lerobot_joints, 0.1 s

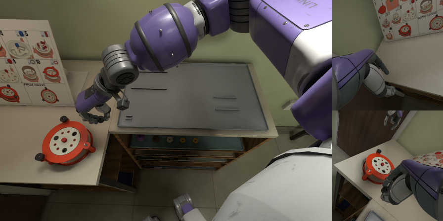R joints 107 31 -111 108 65 -31 20, 431 40 96, 1 4 -100, 35 94 4, 15, tips 15 31 124, 24 60 125, 6 61 124, -10 43 56. L joints 94 92 -92 111 57 -41 45, 440 445 133, 0 0 -100, -98 -18 0, 22, tips 15 -21 124, 15 -72 125, 6 -43 74, -10 -40 66. Torso joints 463. Base. Head -29 60. Camera 130 -33 534, 44 -25 -86, -49 -87 0
{"right_j1.pos": 107.1, "right_j2.pos": 30.8, "right_j3.pos": -111.1, "right_j4.pos": 108.1, "right_j5.pos": 64.9, "right_j6.pos": -30.8, "right_j7.pos": 19.5, "right_grip.pos": 16, "right_thumb_x.pos": 15.3, "right_thumb_y.pos": 30.8, "right_thumb_z.pos": 124.2, "right_index_x.pos": 23.6, "right_index_y.pos": 60.5, "right_index_z.pos": 125.1, "right_middle_x.pos": 6.4, "right_middle_y.pos": 61.3, "right_middle_z.pos": 124.1, "right_ring_x.pos": -9.9, "right_ring_y.pos": 42.9, "right_ring_z.pos": 56.1, "left_j1.pos": 94.0, "left_j2.pos": 92.2, "left_j3.pos": -91.8, "left_j4.pos": 110.8, "left_j5.pos": 56.5, "left_j6.pos": -41.4, "left_j7.pos": 45.5, "left_grip.pos": 22, "left_thumb_x.pos": 14.7, "left_thumb_y.pos": -21.0, "left_thumb_z.pos": 124.4, "left_index_x.pos": 15.5, "left_index_y.pos": -72.2, "left_index_z.pos": 125.0, "left_middle_x.pos": 5.9, "left_middle_y.pos": -42.9, "left_middle_z.pos": 74.1, "left_ring_x.pos": -10.1, "left_ring_y.pos": -40.1, "left_ring_z.pos": 65.8, "t1.pos": 463.5, "forward.pos": 0.0, "left.pos": 0.0, "turn_left.pos": 0.0, "pan.pos": -29.2, "tilt.pos": 59.6}

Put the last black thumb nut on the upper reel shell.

{"right_j1.pos": 99.7, "right_j2.pos": 24.4, "right_j3.pos": -104.6, "right_j4.pos": 111.6, "right_j5.pos": 46.6, "right_j6.pos": -42.4, "right_j7.pos": 40.2, "right_grip.pos": 0, "right_thumb_x.pos": 17.3, "right_thumb_y.pos": 44.7, "right_thumb_z.pos": 120.3, "right_index_x.pos": 22.0, "right_index_y.pos": 52.0, "right_index_z.pos": 122.2, "right_middle_x.pos": 6.2, "right_middle_y.pos": 56.9, "right_middle_z.pos": 122.3, "right_ring_x.pos": -9.9, "right_ring_y.pos": 43.0, "right_ring_z.pos": 56.1, "left_j1.pos": 94.0, "left_j2.pos": 92.2, "left_j3.pos": -91.8, "left_j4.pos": 110.7, "left_j5.pos": 56.6, "left_j6.pos": -41.3, "left_j7.pos": 45.4, "left_grip.pos": 22, "left_thumb_x.pos": 14.6, "left_thumb_y.pos": -21.1, "left_thumb_z.pos": 124.4, "left_index_x.pos": 15.4, "left_index_y.pos": -71.5, "left_index_z.pos": 125.0, "left_middle_x.pos": 5.9, "left_middle_y.pos": -43.1, "left_middle_z.pos": 74.4, "left_ring_x.pos": -10.1, "left_ring_y.pos": -40.2, "left_ring_z.pos": 65.7, "t1.pos": 463.4, "forward.pos": 0.0, "left.pos": 0.1, "turn_left.pos": 0.0, "pan.pos": -29.3, "tilt.pos": 59.6}
